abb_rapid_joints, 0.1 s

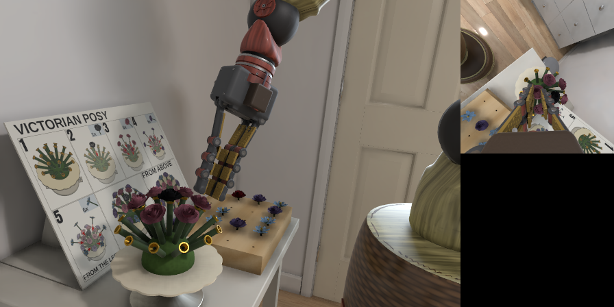R joints -3 -20 37 117 35 34 -155, 458 108 202, 25 33 -91, 71 58 40, 16. Torso joints 135. Base. Camera 368 641 390, 11 -96 -25, -99 -14 7
MoveAbsJ [-2.6,-19.6,37.3,117.0,34.5,33.7,-155.0], vmax, fine, tool0;
g_MoveTo 15.9;
Set_torso [134.6];
Set_base [0.0,0.0,0.0];

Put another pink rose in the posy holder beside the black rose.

MoveAbsJ [2.1,-21.5,35.7,118.4,32.8,38.0,-154.2], vmax, fine, tool0;
Set_base [0.1,0.3,0.0];
